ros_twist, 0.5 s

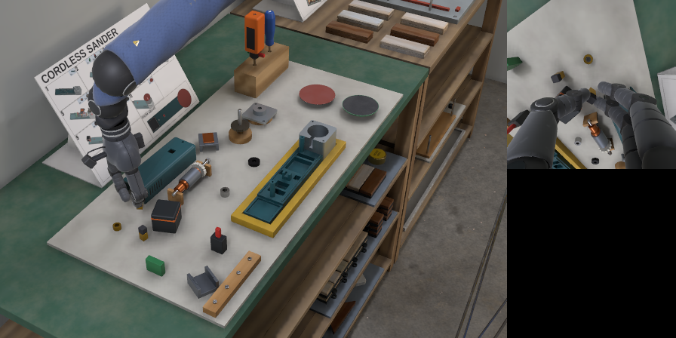R 940 5 72, -9 -4 -100, 66 -75 -3, 8, tips 0 -14 176, 15 20 178, -15 15 178. Base. Camera 438 1167 1158, 15 -76 -63, -98 -19 0

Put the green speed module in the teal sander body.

twist: {linear: {x: -0.034, y: 0.107, z: -0.011}, angular: {x: -0.01, y: -0.02, z: 0.00}}
gripper: {position: 0.000}
thumb: {thumb_x: 0.000, thumb_y: 0.000, thumb_z: 0.000}
index: {index_x: 0.000, index_y: 0.000, index_z: 0.000}
middle: {middle_x: 0.000, middle_y: 0.000, middle_z: 0.000}
cmd_vel: {linear: {x: 0.000, y: 0.000}, angular: {z: 0.000}}
